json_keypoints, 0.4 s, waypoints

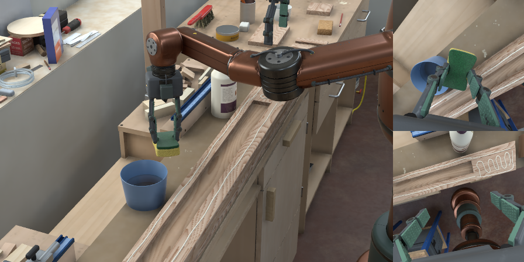R 510 -13 1258, 0 0 -100, 0 -100 0, 138. L 712 355 1074, -2 8 -100, -82 -56 -3, 48. Camera 1 1770 2021, 34 -79 -51, -92 -39 -2
{"right": {"points": [510.2, -13.0, 1378.1, 510.1, 66.1, 1258.1, 510.1, -91.9, 1258.1]}, "left": {"points": [713.9, 345.5, 1194.0, 683.6, 336.2, 1073.4, 739.5, 374.5, 1075.4]}}

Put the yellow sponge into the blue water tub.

{"right": {"points": [510.0, -12.8, 1378.1, 510.0, 66.2, 1258.1, 510.0, -91.8, 1258.0]}, "left": {"points": [702.7, 293.5, 1171.3, 681.2, 270.9, 1050.7, 719.7, 325.6, 1052.1]}}
